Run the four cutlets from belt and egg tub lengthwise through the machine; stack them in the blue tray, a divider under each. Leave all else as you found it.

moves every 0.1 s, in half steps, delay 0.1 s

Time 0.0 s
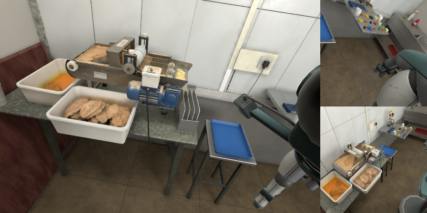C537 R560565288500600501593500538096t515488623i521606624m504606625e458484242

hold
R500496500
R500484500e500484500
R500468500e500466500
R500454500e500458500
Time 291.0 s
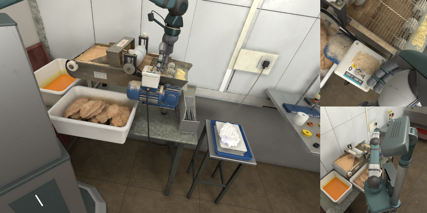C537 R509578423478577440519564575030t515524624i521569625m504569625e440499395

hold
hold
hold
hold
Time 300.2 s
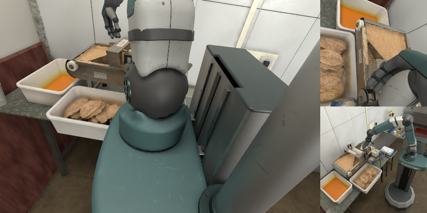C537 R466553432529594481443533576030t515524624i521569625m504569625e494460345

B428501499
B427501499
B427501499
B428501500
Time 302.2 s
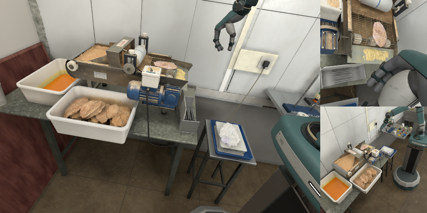C537 R574553433529594481444533576030t515524624i521569625m504569625e605461346

hold
hold
hold
Rt500497500i500505501m500498498
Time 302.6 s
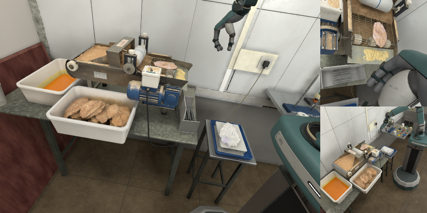C537 R574553433529594481444533576030t515524624i521569625m504569625e605461346

Rt500486502i498514502m501485488
Rt500476501i496526501m501478472
Rt501472499i495527498m502479457
Rt501480498i496522496
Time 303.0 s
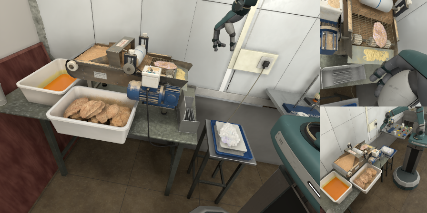C537 R573553433529594481444533576047t515507626i518589628m505549604e605461346

Rt500486498
Rt500492498m500499494
Rm500500495
Rt500506501i500496501
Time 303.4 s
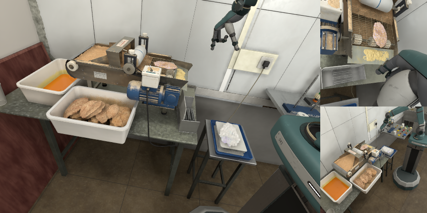C537 R573553433529594481444533576071t515489623i515606624m506543578e605461346

R497506499502496499500t500514501i500488502
R496516493506492500500t500515501i500487502
R489534487515484501500t500511500i500487500
R483550482523474501500t500511500i500489500
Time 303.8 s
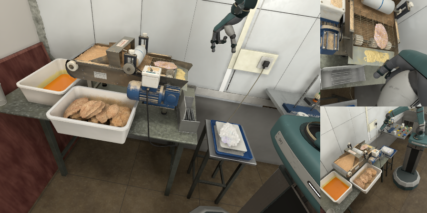C537 R573555432529594486441530575051t515503625i515593626m506543574e605460345

R477568476529466499500t500512500i500490500
R471584470537460498500t500512500i500488500
R469596466543456496500t500510500i500489500
R468600462545454495500t500509500i500488500
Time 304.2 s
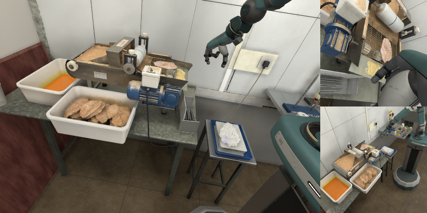C537 R568571428530594517422514562030t515516625i515579626m506543574e604460343

R466602463547456495500t500509500i500488500
R464604463549458494500t500509500i500487500
R467608465551460493500t500511500i500493500
R468612467552462493500t500507500i500493500
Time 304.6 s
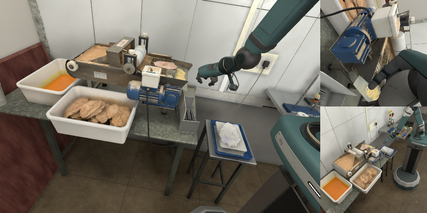C537 R561593422522579557407501536012t515526625i515564626m506543574e595465354

R470614474552466493500t500505500
R473616482551472493500t500502499i500496499
R475620489551476493500t500507498i501492498m500500498
R478624499551480493500t500502500i500500499m500501500
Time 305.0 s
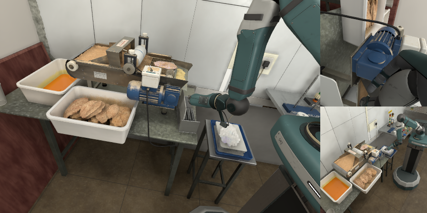C537 R555617419509551586401497512003t515533624i516559625m506543574e573494381

R483616506544486493500i500502500
R488598508535492497500m500500501
R492570507525496498500t500499500
R496546506516498497500
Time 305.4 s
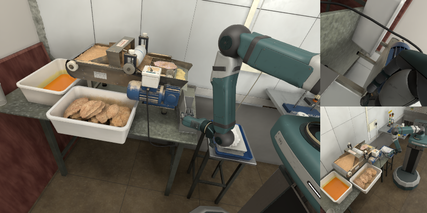C537 R551639420503523597400499503002t515535625i516559625m506544574e563535391

R497524505
R499508503502500499500
hold
R497500499
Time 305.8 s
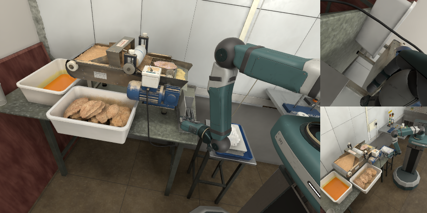C537 R551643421503517599400500503002t515534624i516559625m506543574e563545391

hold
R500500500
R501500502
R502500512500502500500
R501500523500504500500
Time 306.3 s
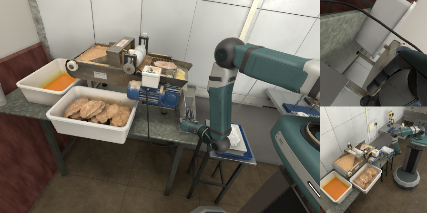C537 R551643421502517598400500502002t515534624i516559625m506543574e563545391

R501500529500504500500
R501498529501504502500
R502498525498504501500
R501500521498504501500
